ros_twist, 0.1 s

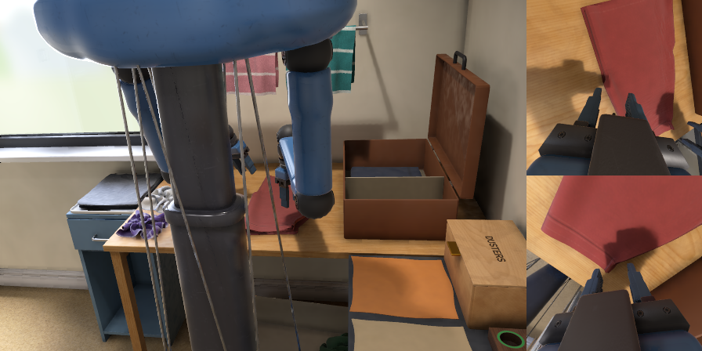R 355 -111 860, 1 3 -100, 83 -55 -1, 47. L 560 86 882, 20 -37 -91, -47 -85 25, 45. Base. Camera -979 -345 1516, 90 22 -38, 20 -98 -8

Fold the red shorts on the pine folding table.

right_twist: {linear: {x: -0.017, y: 0.002, z: -0.009}, angular: {x: 0.11, y: -0.05, z: 0.32}}
right_gripper: {position: 0.047}
left_twist: {linear: {x: -0.117, y: -0.016, z: -0.018}, angular: {x: 0.10, y: -0.07, z: -0.53}}
left_gripper: {position: 0.045}
cmd_vel: {linear: {x: 0.000, y: 0.000}, angular: {z: 0.00}}
